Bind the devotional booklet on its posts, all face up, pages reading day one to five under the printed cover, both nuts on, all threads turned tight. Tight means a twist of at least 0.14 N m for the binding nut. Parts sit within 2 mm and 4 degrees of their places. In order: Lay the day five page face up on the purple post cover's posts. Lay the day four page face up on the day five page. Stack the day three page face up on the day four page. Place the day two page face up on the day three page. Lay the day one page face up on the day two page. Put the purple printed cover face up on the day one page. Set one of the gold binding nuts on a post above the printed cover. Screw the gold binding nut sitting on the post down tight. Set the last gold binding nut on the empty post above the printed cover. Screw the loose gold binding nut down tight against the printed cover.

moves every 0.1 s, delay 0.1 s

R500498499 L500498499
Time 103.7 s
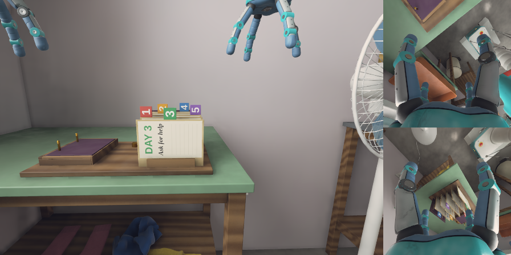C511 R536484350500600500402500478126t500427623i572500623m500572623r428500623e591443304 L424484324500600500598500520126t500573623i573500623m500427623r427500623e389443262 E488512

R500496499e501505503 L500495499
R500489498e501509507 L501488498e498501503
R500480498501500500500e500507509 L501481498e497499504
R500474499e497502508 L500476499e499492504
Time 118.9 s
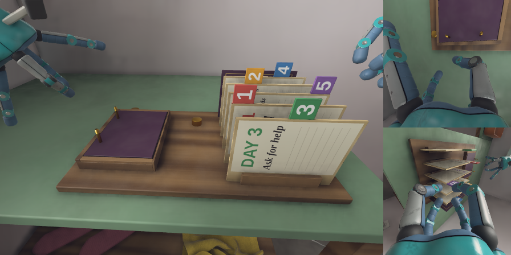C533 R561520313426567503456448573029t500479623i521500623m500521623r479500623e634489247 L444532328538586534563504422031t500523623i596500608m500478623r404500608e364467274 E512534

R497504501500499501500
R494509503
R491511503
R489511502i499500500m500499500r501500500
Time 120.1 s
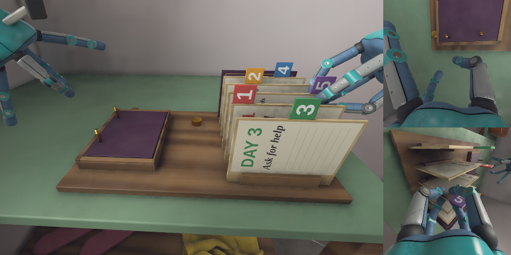C533 R549533315425567502455447573013t500487623i513500622m500513622r487500622e628497252 L444532328538586534563504422031t500523623i596500608m500478623r404500608e364466274 E512534

Rm500495500r505500500
Rt500505500m500495500r505500500
Rt500504500m500494500r505500500
Rt500503498i497500499m500497498r503500498
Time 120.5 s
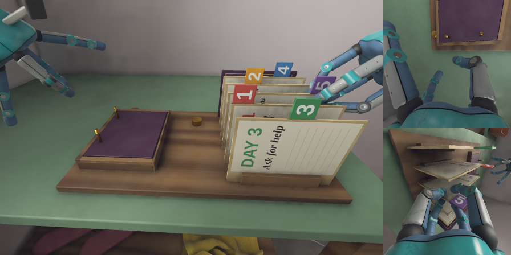C533 R548533315425567502455447573007t500490624i517500623m500510624r490500624e628497253 L444532328538586534563504422031t500523623i596500608m500478623r404500608e364467274 E512534

Rt500510493i486500493m500486491r514500491
Rt500517488i477500487m500477483r523500483
Rt500520486i476500484m500474480r526500480
Rt500519487i483500489m500475481r525500481
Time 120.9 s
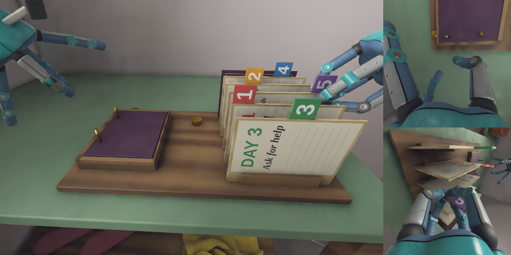C533 R548533315425567503456447573002t500492622i509500619m500507622r493500622e628497252 L444532328538586534563504422031t500523623i596500608m500478623r404500608e364467274 E512534

R500497499
R499491499t500518488
R499483500
R498472500499501501500
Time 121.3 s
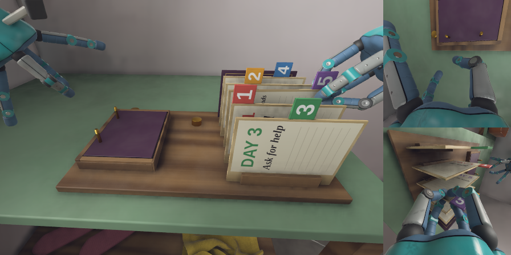C533 R548531315426567503455447572001t500492622i509500619m500507622r493500622e628496253 L444532328538586534563504422031t500523623i596500608m500478623r404500608e364467274 E512534

R497462499
R495452499498502502500
R494447499498503502500e501474507
R492447499498503503500e501474506
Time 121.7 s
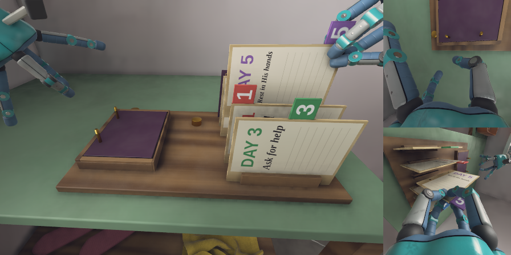C533 R547517315425566503458448574001t500492622i509500619m500507622r493500622e629490254 L444532328538586534563504422031t500523623i596500608m500478623r404500608e364467274 E512534

R490453497497504504500
R486465494495506506500
R481476491493509508500
R477487488491511510500
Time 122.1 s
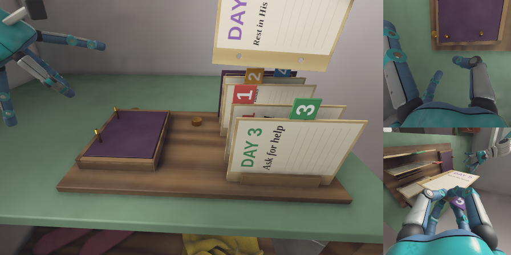C533 R542496314420560505468451581001t500492622i509500619m500507622r493500622e629481256 L444532328538586534563504422031t500523623i596500608m500478623r404500608e364467274 E512534

R475493486491512511500m499475481
R474496486491512511500m499475481
R474496486490512511500m498475481
R474497486490513511500t499518488m498475481
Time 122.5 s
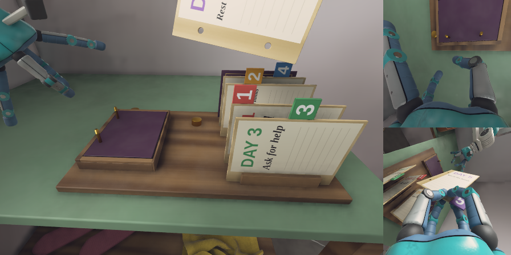C533 R530493308413548512491460591001t500492622i509500619m500507622r493500622e630482255 L444532328538586534563504422031t500523623i596500608m500478623r404500608e364467274 E512534

R475497486490513511500t499518488m498475481r525499481
R475497486490513511500t499518488i483499489m498475481r525499481
R474499487491513510500t499518488i483499489m498475481r525499481
R476505487491512510500t499518488i483499489m498475481r525499481
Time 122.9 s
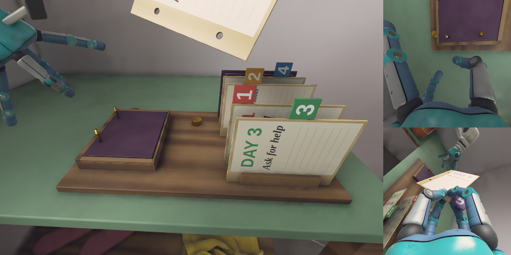C533 R519492303410537523514474596001t500492622i509500619m500507622r493500622e630482254 L444532328538586534563504422031t500523623i596500608m500478623r404500608e364467274 E512534

R478512487491510510500t499518488i483499489m498475481r525499481e492516506
R478519488491510510500t499518488i483499489m498475481r525499481e486550504
R476525490491512510500t499518488i483499489m498475481r525499481
R475529490490514511500t499518488i483499489m497475481r525499481
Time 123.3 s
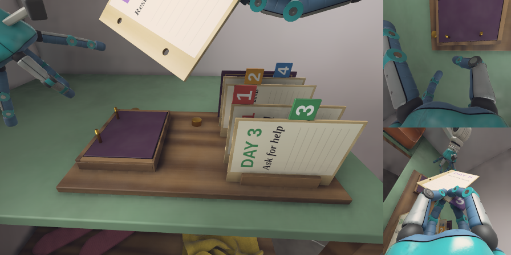C533 R509499298410528533532491594001t500492622i509500619m500507622r493500622e627489257 L444533328538586534563504422031t500523623i596500608m500478623r404500608e364467274 E512534

R476529490490514511500t499518488i483499489m497475481r525499481
R476529490491513511500t499518488i483499489m497475481r525499481
R475529490491513510500t499518488i483499489m497475481r525499481
R476529491491513510500t499518488i483499489m497475481r525499481
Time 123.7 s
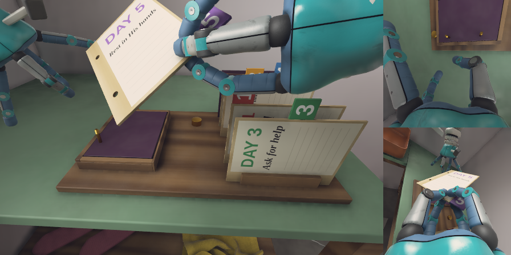C533 R499512294414519547550512586001t500492622i509500619m500507622r493500622e611525249 L444532328538586534563504422031t500523623i596500608m500478623r404500608e364467274 E512534

R477528492491513510500t499518488i483499489m497475481r525499481
R478526498490513511500t499518488i483499489m497475481r525499481e453537457
R480523507490513511500t499518488i483499489m497475481r525499481
R483519515491512510500t499518488i483499489m497475481r525499481
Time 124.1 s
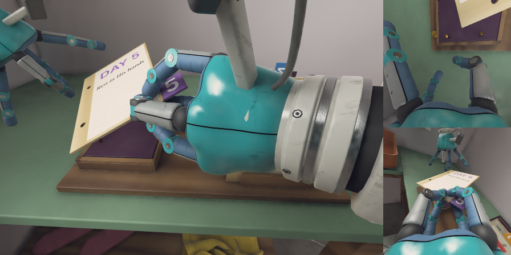C533 R490522292421515559561530573001t500492622i509500619m500507622r493500622e590547231 L444532328538586534563504422031t500523623i596500608m500478623r404500608e364467275 E512534

R486516520491512510500t499518488i483499489m497475481r525499481
R488515522491512510500t499518488i483499489m497475481r525499481
R489516521492511509500t499518488i484499489m497475481r525499481
R491515516493509508500t499518488i484499489m497475481r525499481
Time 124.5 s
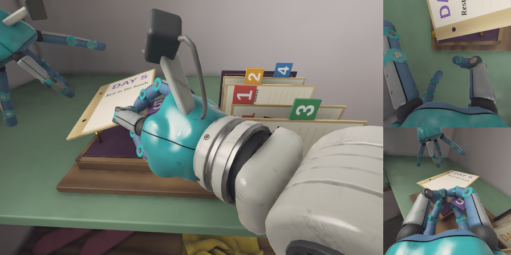C533 R484531301431513571566550556001t500492622i509500619m500507622r493500622e571553219 L444533328538586534563504422031t500523623i596500608m500478623r404500608e364467274 E512534

R494513510495507506500t499518488i484499489m496475481r525499481
R497508505t499518488i484499489m496475481r525499481
R499503501t499518488i484499489m496475480r525499481
R500500500500501500500t499518488i484499490m496475481r525499481
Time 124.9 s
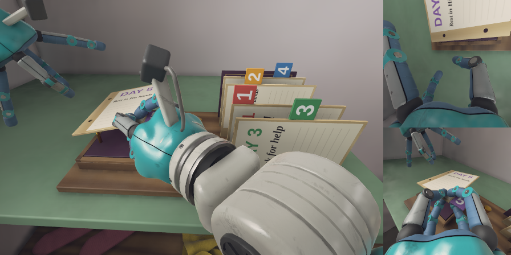C533 R481537306437513577567559545001t500492622i509500619m500507622r493500622e560553214 L444533328538586534563504422031t500523623i596500608m500478623r404500608e364467275 E512534

Rt499518488i484499490m496475481r525499481
R500498499500500500500t499518488i484499490m496475481r525499481
Rt499518488i484499490m496475481r525499481
Rt499518488i484499490m496475481r525499481
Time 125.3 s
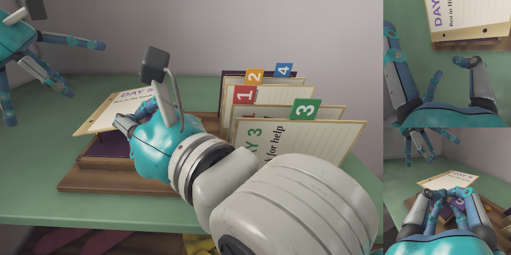C533 R481537306438513577567559544001t500492622i509500619m500507622r493500622e560553214 L444533328538586534563504422031t500523623i596500608m500478623r404500608e364467274 E512534

R500500500500501500500t499518488i484499490m496475481r525499481
R500502500500502499500t499518488i484499490m496475481r525499481
R500502500500502499500t499518488i484499490m496475481r525499481
R500502500500501499500t498518488i484499490m496475481r525499481
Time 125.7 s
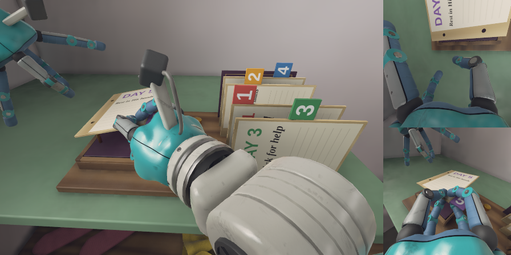C533 R481538307439514578568559543001t500492622i509500619m500507622r493500622e559553213 L444533328538586534563504422031t500523623i596500608m500478623r404500608e364467274 E512534

R500503500500500499500t498518488i484499490m496475481r525499481
R500504499500500498500t498518488i484499490m496475481r525499481
R500503499t498518488i484499490m496475481r525499481
R500502499500500499500t498518488i484499490m496475481r525499481
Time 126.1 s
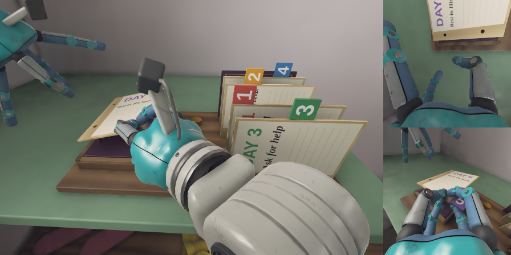C533 R481540307440515578570557542001t500492622i509500619m500507622r493500622e558553212 L444533328538586534563504422031t500523623i596500608m500478623r404500608e364467274 E512534

R500503500500500499500t498518488i485499490m496475481r525499481
R499504500500500498500t498518488i485499490m496475481r525499481
R499505499500500498500t498518488i485499490m495475481r526499480
R499505499500500498500t498518488i485499490m495475481r525499481e502500501
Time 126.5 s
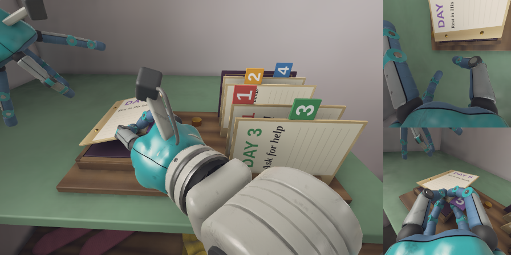C533 R481542307440516578571556542001t500492622i509500619m500507622r493500622e558553212 L444533328538586534563504422031t500523623i596500608m500478623r404500608e364467274 E512534

R499506499500500497500t498518488i485499490m495475481r525499481e502500502
R499506500500500497500t498518488i485498490m495475481r525498481
R499504500t498518488i485498490m495475481r525498481
Rt498518488i485498491m495475481r525498482
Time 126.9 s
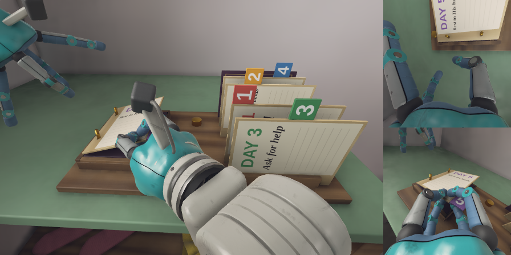C533 R481544307441519578573554542001t500492622i509500619m500507622r493500622e559553212 L444533328538586534563504422031t500523623i596500608m500478623r404500608e364467274 E512534

Rt498518488i485498491m495475481r525498482
Rt498518488i485498491m495475481r525498481
Rt498517489i486498491m497476482r524498482
Rt499509495i493499496m498488492r512499492
R500498500t500499500i501500500m500500501r500500501
R500497500t500498500i502500500m500502500r499500500
